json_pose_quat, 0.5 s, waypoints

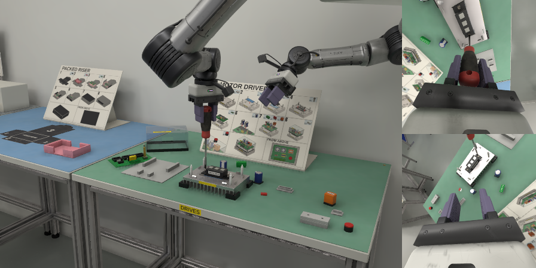R 428 -25 1107, -6 72 -69, 96 -14 -23, 42. L 460 191 1066, -1 -1 -100, 4 100 -1, 33. Base. Camera -543 782 1349, 83 -48 -28, -49 -87 1
{"right": {"position": [0.428, -0.025, 1.107], "rotation": [0.328, -0.723, -0.569, -0.214], "gripper": 0.042}, "left": {"position": [0.460, 0.191, 1.066], "rotation": [0.002, -0.020, -1.000, 0.003], "gripper": 0.033}, "base": [0.000, 0.000, 0.000]}

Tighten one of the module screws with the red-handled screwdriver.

{"left": {"position": [0.459, 0.193, 1.063], "rotation": [0.000, 0.472, -0.882, -0.002], "gripper": 0.020}}
